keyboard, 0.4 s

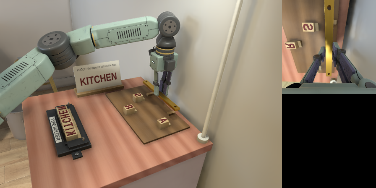R 97 420 724, 0 100 0, 87 0 50, 20. Base. Camera 495, 3 52 85, 100 -6 0

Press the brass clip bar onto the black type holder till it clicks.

> a63 r21 s33 k1 j2 x20
